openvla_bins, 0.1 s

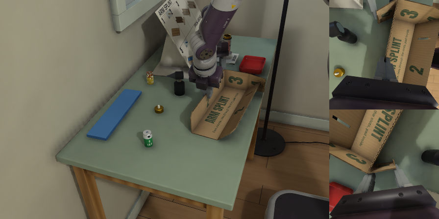R 187 -130 1152, 10 90 43, -98 17 -14, 52. L 143 -55 1015, 18 53 83, 90 25 -36, 4. Base. Camera 620, -6 -81 -58

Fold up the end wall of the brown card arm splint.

128 130 126 126 107 113 142 128 128 128 128 128 128 1 128 128 128
